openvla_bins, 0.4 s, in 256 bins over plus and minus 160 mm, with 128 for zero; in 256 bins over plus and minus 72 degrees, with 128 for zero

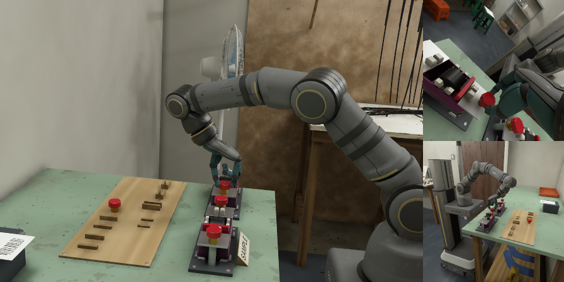R 33 98 1040, -6 95 30, 99 11 -13, 9, tips 5 24 103, 13 55 105, 6 37 56. Base. Camera 485, 6 -95 -30

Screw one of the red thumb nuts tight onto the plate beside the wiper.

128 128 128 128 136 130 0 129 128 128 128 128 128 128 128 127 128 128 128
